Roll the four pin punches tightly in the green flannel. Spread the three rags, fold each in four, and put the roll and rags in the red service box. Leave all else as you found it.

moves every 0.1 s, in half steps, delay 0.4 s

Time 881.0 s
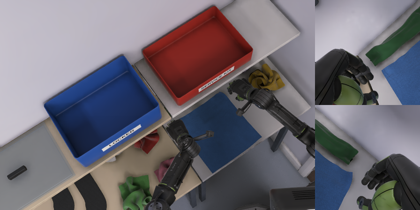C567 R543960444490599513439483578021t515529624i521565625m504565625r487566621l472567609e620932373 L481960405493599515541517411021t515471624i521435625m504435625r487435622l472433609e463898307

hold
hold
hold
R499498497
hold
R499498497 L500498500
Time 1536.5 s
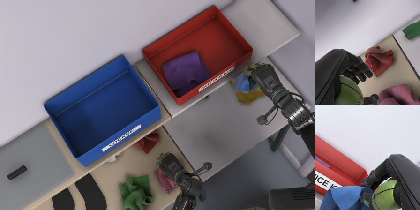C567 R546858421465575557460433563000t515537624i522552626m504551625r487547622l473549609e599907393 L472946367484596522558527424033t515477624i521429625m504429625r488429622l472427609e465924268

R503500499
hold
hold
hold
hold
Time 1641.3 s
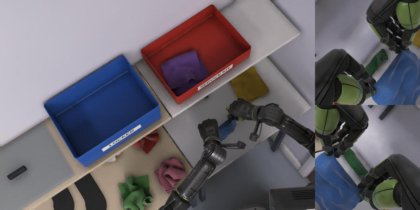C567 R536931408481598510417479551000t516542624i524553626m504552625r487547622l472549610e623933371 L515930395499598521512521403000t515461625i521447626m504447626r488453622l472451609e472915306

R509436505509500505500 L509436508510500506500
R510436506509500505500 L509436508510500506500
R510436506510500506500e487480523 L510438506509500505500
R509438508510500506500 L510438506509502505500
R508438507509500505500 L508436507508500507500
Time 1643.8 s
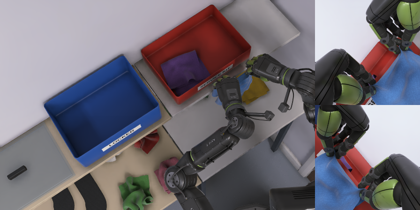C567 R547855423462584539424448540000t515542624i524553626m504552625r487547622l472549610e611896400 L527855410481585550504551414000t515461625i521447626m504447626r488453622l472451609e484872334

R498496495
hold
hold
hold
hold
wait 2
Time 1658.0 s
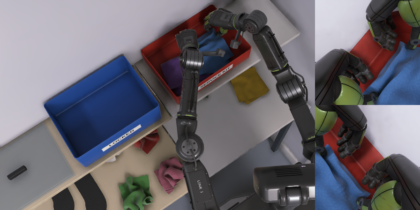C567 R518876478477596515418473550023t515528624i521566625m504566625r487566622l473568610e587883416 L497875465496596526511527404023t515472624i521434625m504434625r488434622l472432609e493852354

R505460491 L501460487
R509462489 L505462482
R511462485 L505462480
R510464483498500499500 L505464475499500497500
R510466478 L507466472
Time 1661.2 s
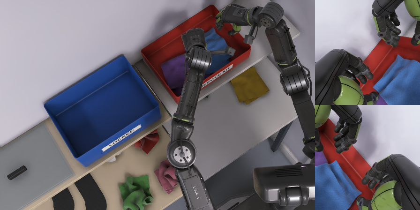C567 R528850463481598508417480552026t515526624i521567625m504567625r487568622l473570610e587868417 L504849448500598520512520403024t515472624i521434625m504434625r488434622l472432609e486836346

R473518503496504495500 L475482459503496502500e466492472
R475520504497504496500 L476482461503496502500
R473522503497504496500 L472482459503496502500
R475522504497504496500 L471480458504496500500
R475522504497504498500 L472482457504494500500
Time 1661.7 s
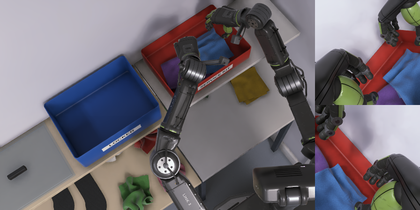C567 R520854464484599505419484556043t515518624i521576625m504576625r487577622l473578610e582867416 L498845439498597525515525404024t515472624i521434625m504434625r488434622l472432609e473833337

R477524503497504496500 L472482459503494502500
R485520503 L479486468503496502500
R490512501498500499500 L486490476
R496506500498500499500 L494494485
hold
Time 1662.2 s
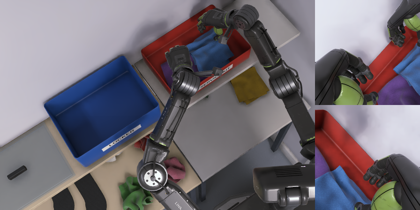C567 R513860466488599502420489559043t515518624i521576625m504576625r487577622l473578610e578866414 L490841429496596528518529406024t515472624i521434625m504434625r488434622l472432609e463831328

hold
hold
L501498498502500501500
hold
R499502497
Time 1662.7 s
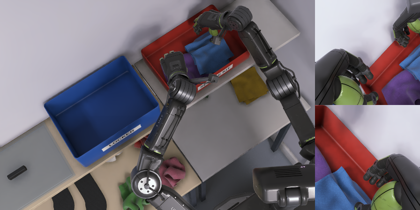C567 R510865467491600500421492561043t515518624i521576625m504576625r487577622l473578610e576866413 L486839423494595530521531407024t515472624i521434625m504434625r488434622l472432609e460831323

R499506497 L500498496
R499508497
R501508498
R501508498
R499508497
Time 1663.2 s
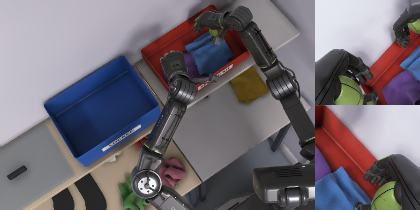C567 R510865467490600501421492561043t515518624i521576625m504576625r487577622l473578610e576867413 L486839423494595531520531407024t515472624i521434625m504434625r488434622l472432609e460831323

R500508496
R500508496
R501510498498500499500
R501510498
R499508497
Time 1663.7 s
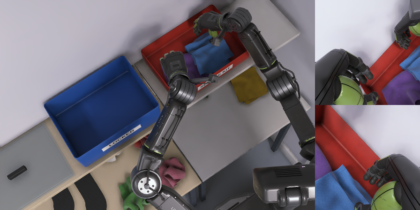C567 R510868468490600501421492561043t515518624i521576625m504576625r487577622l473578610e576869414 L486839423494595531520531407024t515472624i521434625m504434625r488434622l472432609e460831323

R499508497
R499508497501500498500
R499508497
R499508497
R499510497
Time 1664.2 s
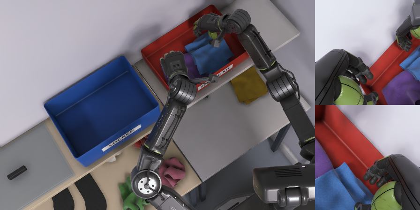C567 R510871468491600500421493561043t515518624i521576625m504576625r487577622l473578610e576871414 L486839423494595531520531407024t515472624i521434625m504434625r488434622l472432609e460831323

R501510498
R501508498
R499508497
R499508497498502499500
R499508497
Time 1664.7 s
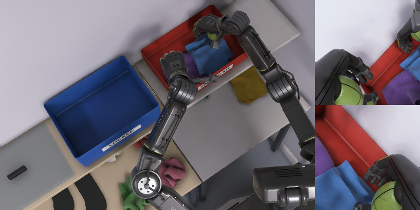C567 R509874468492600500421493561043t515518624i521576625m504576625r487577622l473578610e577873414 L486839423494595531520531407024t515472624i521434625m504434625r488434622l472432609e460831323

R500508496
R500510496
R501508498
R501506498
hold
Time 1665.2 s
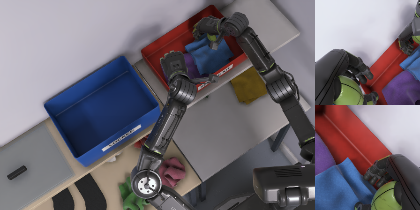C567 R509877468492600499421494561043t515518624i521576625m504576625r487577622l473578610e577875414 L486839423494595531520531407024t515472624i521434625m504434625r488434622l472432609e460831323

hold
hold
hold
R499500497
Rt499500500
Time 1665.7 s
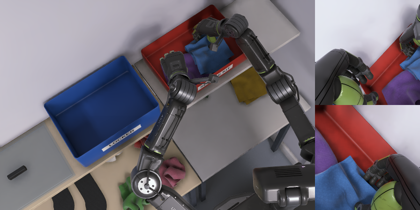C567 R509879468492600499421494561043t515518624i521576625m504576625r487577622l473578610e577877414 L486838423494595531520531407024t515472624i521434625m504434625r488434622l472432609e460831323

hold
hold
hold
R502502497
hold
R501500498t500500501
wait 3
Rt500506500i500496500m500495500r500495500l500497500
hold
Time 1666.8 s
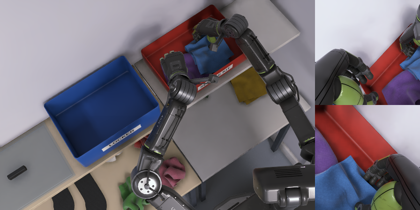C567 R509879468492600499421494561043t515518624i521576625m504576625r487577622l473578610e577876414 L486839423494595531520531407024t515472624i521434625m504434625r488434622l472432609e460831323

Rt500507499i500496500m500495500r500495500
Rt500507499i500496500m500495500r500495500l500497500
Ri500496500m500495500r500495500
Ri500496500m500495500r500495500l500497500
Rt500504500i500496500m500495500r500494500l500497500
Ri500496500m500494500r500495500l500496500
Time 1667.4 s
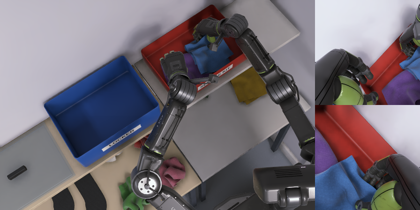C567 R509879468492600499421494561036t515521625i521572625m504572625r487573622l473576610e577876414 L486838423494595531520531407024t515472624i521434625m504434625r488434622l472432609e460831323

Rt500504500i500496500m500494500r500494500l500496500
Rt500504500i500496500m500494500r500494500l500495500
Rt500504500i500496500m500494500r500494500l500495500
Rt500505500i500496500m500494500r500494500l500494500
Rt500505500i500495500m500494500r500494500l500494499
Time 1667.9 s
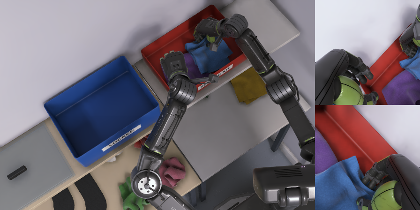C567 R509879468492600499421494561022t515528624i521566625m504564626r487564622l473571610e577877414 L486839423494595531520531407024t515472624i521434625m504434625r488434622l472432609e460831323

R502502497t500506499i500495500m500494499r500494500l500494500
Rt500506499i500495500m500494499r500494500l500494500
R499500497t500506499i500495500m500494499r500494500l500495500
R499500497i500495500m500494500l500494500
Rt500505500i500494500l500494500
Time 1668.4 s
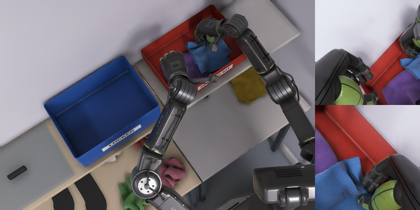C567 R509880468492600499421494561011t515532625i521560625m504555626r487555622l473563609e577877414 L486838423494595531520531407024t515472624i521434625m504434625r488434622l472432609e460831323

Rt500501500i500493499l500494500
Ri500493498l500495500
Rt501511497m501495498
Rt502523492i499489496m501493496
Rt503534486i498484493m501490494
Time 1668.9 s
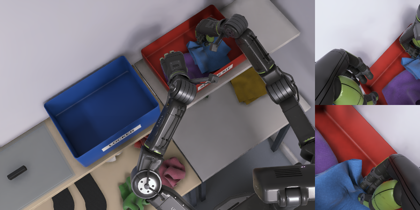C567 R509879468492600499421494561002t515535625i521555626m504550627r487548622l472554610e577877414 L486839423494595531520531407024t515472624i521434625m504434625r488434622l472432609e460831323

R502500497t504535484i498482492m501489494
hold
hold
hold
hold
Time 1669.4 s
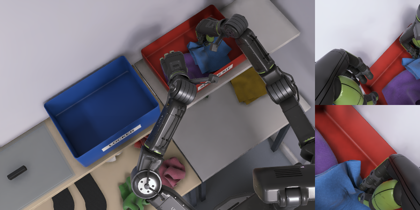C567 R509879468492600499421494561000t515535625i522551626m504550627r487548622l472549610e577877414 L486839423494595531520531407024t515472624i521434625m504434625r488434622l472432609e460831323

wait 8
R500502496
hold
hold
hold
R501500498
hold
hold
hold
hold
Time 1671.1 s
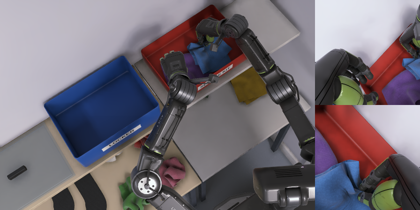C567 R509879468492600499421494561000t516536625i522551626m508550627r487548622l472549610e577877414 L486839423494595531520531407024t515472624i521434625m504434625r488434622l472432609e460831323

hold
R503490495
R504478493502498501500
R507462492503498502500
R509452491504500505500
R510448487504500505500
R511450485504500505500
R514452483506502506500
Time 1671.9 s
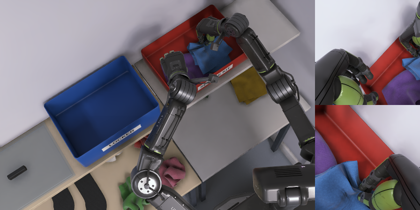C567 R509878468492600499421494561000t516536625i521551626m508550627r487548622l472549610e577876414 L486839423494595531520531407024t515472624i521434625m504434625r488434622l472432609e460831323

R516454479506502506500
R515456477508502507500
R516456475507502508500
R518458471507504508500
R519458470509504508500
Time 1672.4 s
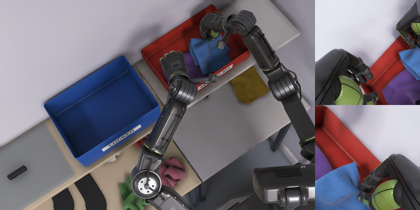C567 R512864465487599505422487561000t516536625i521551626m508550627r487548622l472549610e578871414 L486838423494595531520531407024t515472624i521434625m504434625r488434622l472432609e460831323

R519462470509504508500
R519464467511504509500
R518466464511506509500
R519466462512506511500
R520466461512506511500m497487493
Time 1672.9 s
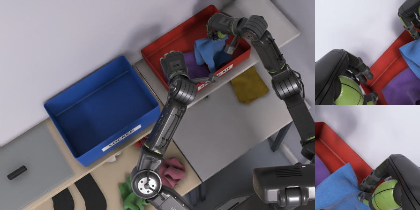C567 R516853460480597512425477562000t516536625i521551626m508550627r487548622l472549610e581872415 L486839423494595531520531407024t515472624i521434625m504434625r488434622l472432609e460831323

R521470463513506510500
R517476470509504508500
R511482476506502506500
R506488485503502502500
hold
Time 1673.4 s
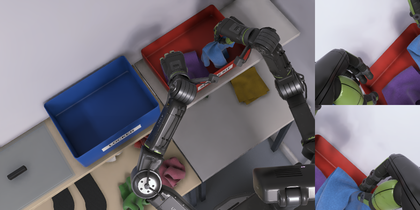C567 R522843450471592525432462562000t516536625i521551626m509550627r487548622l472549610e584874416 L486839423494595531520531407024t515472624i521434625m504434625r488434622l472432609e460831323

R499496497500500500500
R499498497
hold
hold
hold
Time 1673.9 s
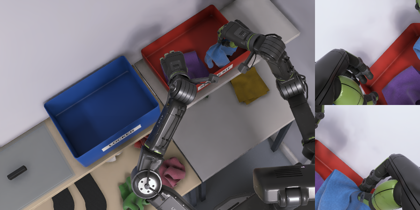C567 R524840447469590530435457562000t516536625i522551626m509550627r487548622l472549610e586875416 L486839423494595531520531407024t515472624i521434625m504434625r488434622l472432609e460831323

hold
hold
hold
hold
hold
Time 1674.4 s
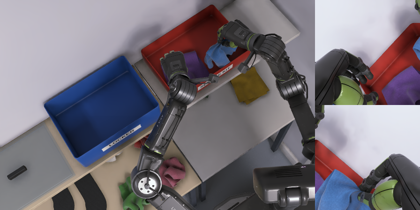C567 R523840447469590530434457562000t516536625i522551626m509550627r487548622l472549610e586875416 L486839423494595531520531407024t515472624i521434625m504434625r488434622l472432609e460831323

hold
hold
hold
hold
hold
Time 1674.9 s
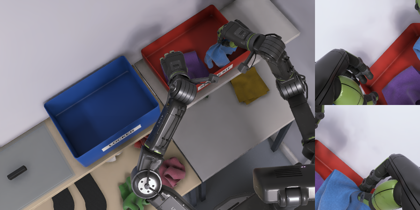C567 R523840447469590530434457562000t516536625i522551626m509550627r487548622l472549610e586875416 L486839423494595531520531407024t515472624i521434625m504434625r488434622l472432609e460831323

hold
hold
B493500500
B479500500
B465500500
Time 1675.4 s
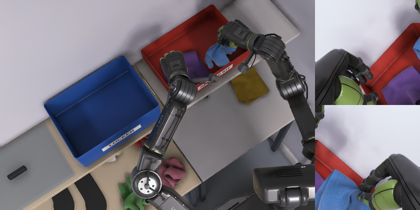C567 R523840447469590530434457562000t516536625i522551626m509550627r487548622l472549610e586875416 L486839423494595531520531407024t515472624i521434625m504434625r488434622l472432609e460831323

B460500500
B466500500
B480500500
hold
hold
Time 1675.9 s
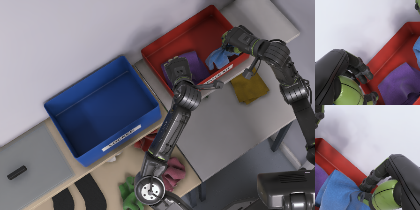C567 R529841439469590529434457562000t516536625i522551626m509550627r487548622l472549610e590875410 L491839415494595530520531407024t515472624i521434625m504434625r488434622l472432609e464831316

hold
hold
hold
hold
hold
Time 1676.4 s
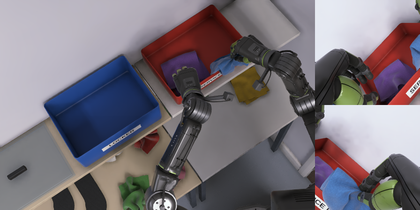C567 R533840432469590530434457562000t516536625i522551626m509550627r487548622l472549610e595875401 L496838408493595531520531407023t515472624i521434625m504434625r488434622l472432609e470831309

hold
hold
R496500503 L496500503
hold
hold
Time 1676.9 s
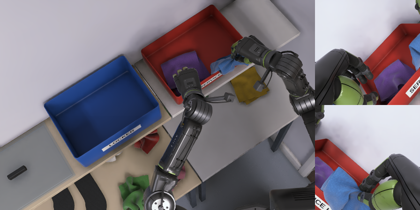C567 R534839431468590530435456562000t516536625i522551626m509550627r487548622l472549610e595875402 L496838407493595531520532407023t515472624i521434625m504434625r488434622l472432609e469831308

hold
hold
hold
hold
hold
